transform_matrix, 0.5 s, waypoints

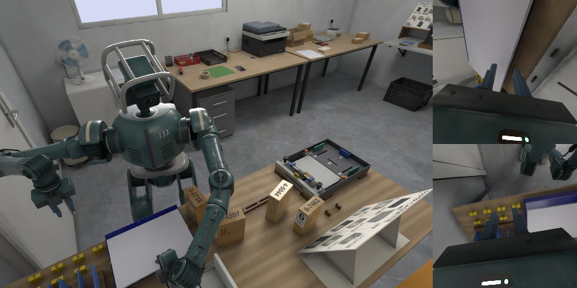R 291 -308 989, -1 0 -100, -34 94 0, 31. L 501 -6 863, -54 -42 -73, 72 22 -66, 35. Base. Camera 918 106 1673, -78 16 -61, 22 98 -2
right matrix: -0.939 -0.345 -0.006 0.291 -0.345 0.939 -0.002 -0.308 0.006 0.000 -1.000 0.989; gripper: 0.031
left matrix: -0.435 0.721 -0.540 0.501 0.881 0.218 -0.419 -0.006 -0.184 -0.658 -0.730 0.863; gripper: 0.035
base: 0.000 0.000 0.000

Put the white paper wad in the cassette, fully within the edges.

left matrix: -0.436 0.721 -0.539 0.475 0.881 0.218 -0.420 -0.014 -0.185 -0.658 -0.730 0.851; gripper: 0.029
